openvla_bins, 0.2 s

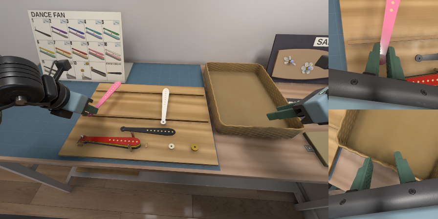R 330 9 402, -27 23 94, 86 -39 34, 39. L -242 0 460, 16 25 96, 94 25 -22, 13. Base. Camera 432, 0 -65 -76

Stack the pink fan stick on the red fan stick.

128 128 128 128 128 128 92 127 133 124 128 148 151 23 128 128 128
